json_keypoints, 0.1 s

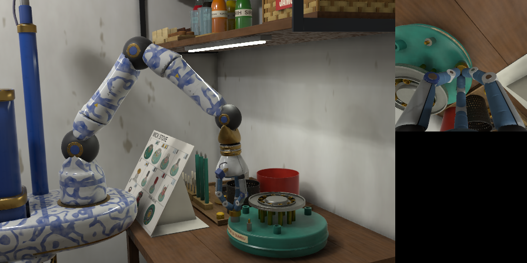R 441 -276 109, 5 -2 -100, -23 97 -3, 5, tips 0 -11 146, 9 5 146, -9 5 146. Base. Camera -107 -1376 500, 37 92 -14, 93 -38 -3
{"arm": {"points": [435.4, -273.3, 228.8, 443.6, -288.0, 109.3, 438.0, -263.7, 108.6], "thumb": [0.0, -10.6, 146.2], "index": [8.8, 5.3, 145.6], "middle": [-9.2, 5.2, 146.0]}, "base": [0.0, 0.0, 0.000]}

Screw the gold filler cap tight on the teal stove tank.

{"arm": {"points": [435.6, -273.1, 219.6, 440.8, -285.9, 100.0, 440.6, -265.8, 99.5], "thumb": [0.0, -7.6, 145.2], "index": [5.8, 3.3, 144.6], "middle": [-5.2, 3.2, 144.0]}, "base": [-0.1, -0.2, 0.000]}
